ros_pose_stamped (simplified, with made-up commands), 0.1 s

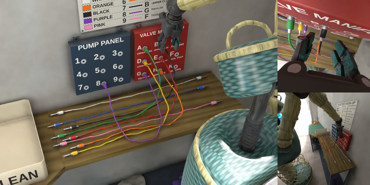R 775 -255 1098, 23 -4 -97, -18 -98 0, 56. Base. Camera -369 601 2007, 65 -40 -64, -52 -86 1
pose: {position: {x: 0.7747, y: -0.2552, z: 1.0980}, orientation: {x: 0.989, y: -0.091, z: 0.115, w: 0.012}}
gripper: {position: 0.0560}
base: {forward: 0.0000, left: 0.0000, turn_left: 0.000}

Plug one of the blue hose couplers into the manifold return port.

pose: {position: {x: 0.7497, y: -0.2752, z: 1.1057}, orientation: {x: 0.982, y: -0.156, z: 0.105, w: 0.016}}
base: {forward: 0.0002, left: 0.0000, turn_left: 0.001}
